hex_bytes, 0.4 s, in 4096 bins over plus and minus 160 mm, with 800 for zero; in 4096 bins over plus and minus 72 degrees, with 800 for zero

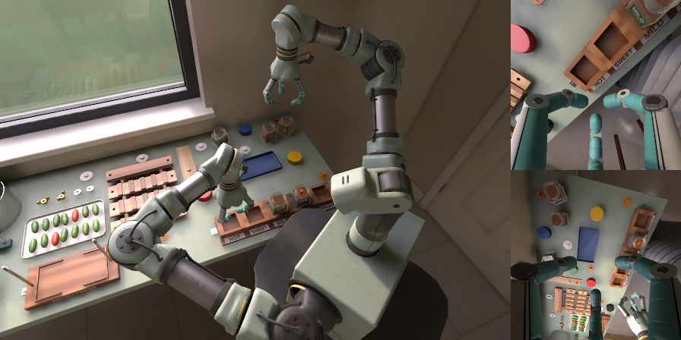R 93 586 800, 0 100 0, 4 0 -100, 62, tips 0 -39 141, 34 19 141, -34 19 141. L -66 789 496, 0 100 0, 100 0 7, 25, tips 0 21 132, 18 -10 132, -18 -10 132. Base. Camera 929, 1 76 65, 100 -1 0

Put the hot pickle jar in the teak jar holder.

8007FF8018008008008EE8008008008008008008008008008047FD802800800800D1E8008008008008008008008008008317E68CF
